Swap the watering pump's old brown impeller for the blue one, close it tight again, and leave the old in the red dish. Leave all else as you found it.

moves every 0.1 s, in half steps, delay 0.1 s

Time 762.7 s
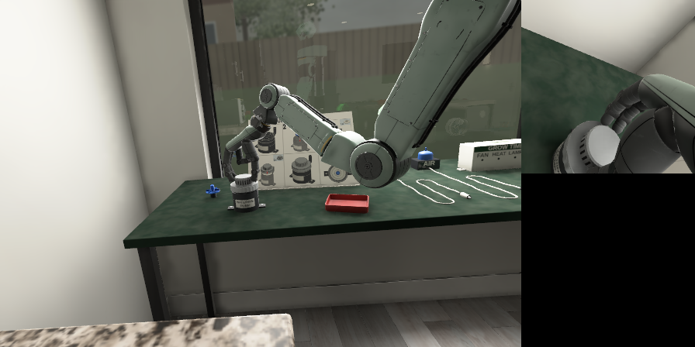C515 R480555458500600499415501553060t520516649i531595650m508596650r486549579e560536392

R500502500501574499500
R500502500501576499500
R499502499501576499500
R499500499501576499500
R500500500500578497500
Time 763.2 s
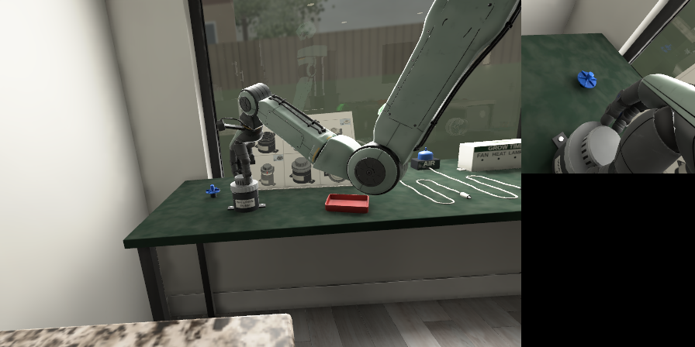C515 R480555458499600499471500596060t520517649i531595650m508596650r486549580e556537385

R500500500500580497500
R499500499500582497500
R499500499500570497500
R499500499500538497500
R500500500
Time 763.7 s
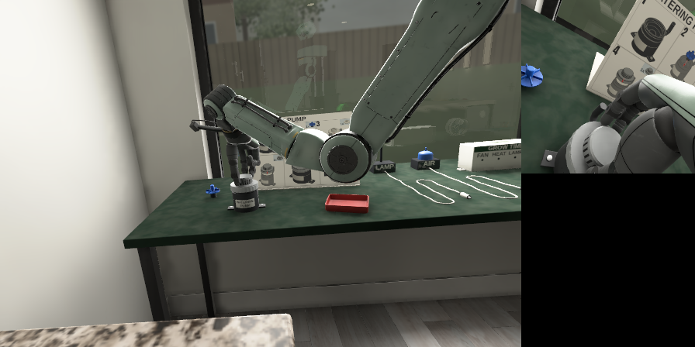C515 R480555458499600500538500592060t520517649i531595650m508596650r486549580e542530387

hold
hold
Rt499503500i500497500m500497500
R500500500500496500500t499505500i500495500m500495500
Ri500495500m500495500
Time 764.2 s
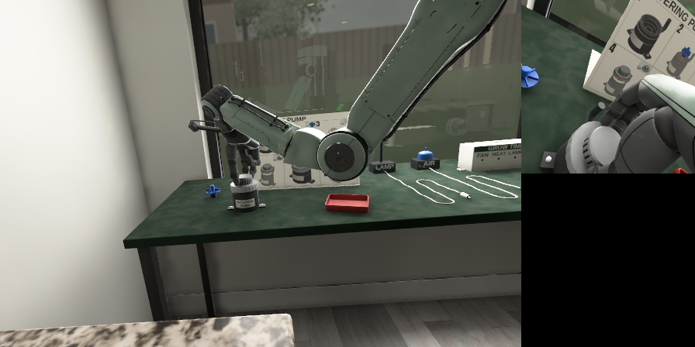C515 R480555458500600500540500592059t520517649i531594650m508595650r486549580e541529388

R501500499500496500500t500504500i500494500m500495500
R500500500500494500500t500499500i500494500m500495500
R500500500500486500500i500494500m500499500
R500500500500458500500t500508499i499497499m500496499
R500500500500430500500t501525495i499491497m500490496r500500497
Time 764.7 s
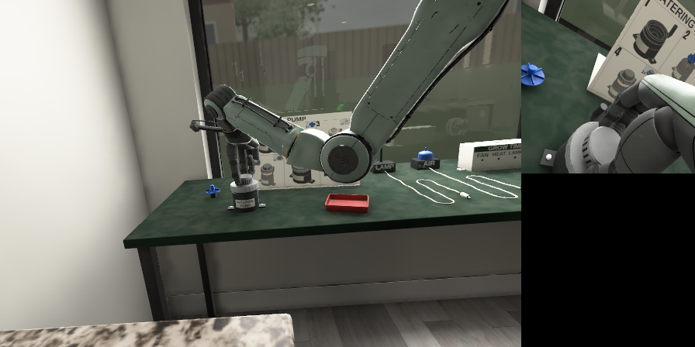C515 R480555458500600500529500596050t520518649i531587651m508589650r486549580e543530387

R501500499500420500500t503538490i498484496m500484495
R503498500500420500500t502541488i498482495m500483494r500500496
R501498501500422503500t502540488i498480495m500481494r500500497
R503498503500424503500r500500497
R501498504499424501500m499481494r500500497
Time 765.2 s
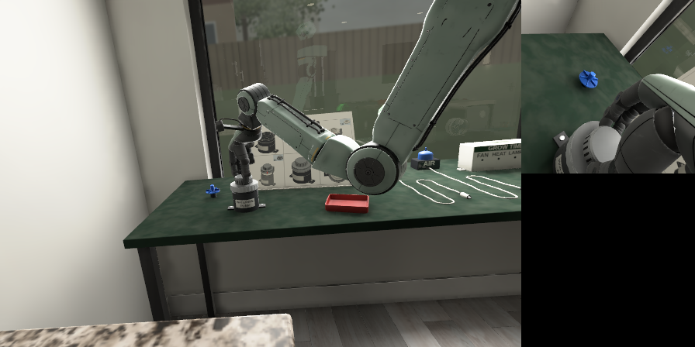C515 R480555458501600500463501593046t521522649i531586650m508588649r486549575e556537385

R501498504500424500500r500501497
R501498504500424503500
R501498504499426501500t501540488r500501497
R500498506499424501500
R500498506499422501500t500540488r500501497
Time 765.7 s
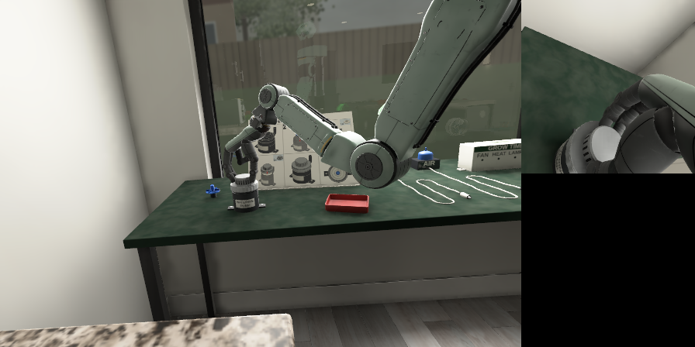C515 R480555457501600500411501545046t521522649i531586650m508587649r486550571e560536392

R500498506499422501500
R500498506500418500500
R499498507500416500500
R499498507499414501500
R499498507499424501500
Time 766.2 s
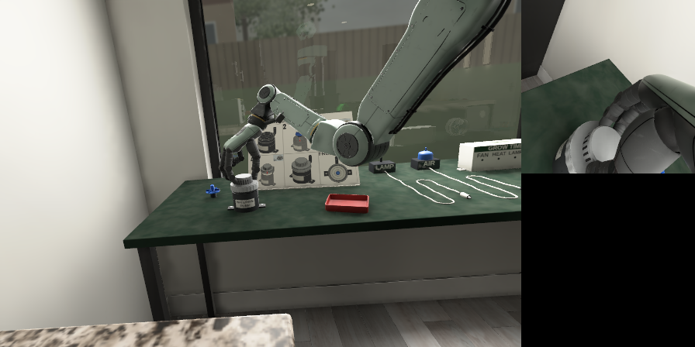C515 R480555457501600500407501462046t522522649i531586650m508587649r486551568e555527406

R497498508499456501500
R496498507500486500500
hold
Rt498540488r500501499
Rt498527494i498487498m500488497
R496498507500498500500t499506499i500497499m500497499r500499500
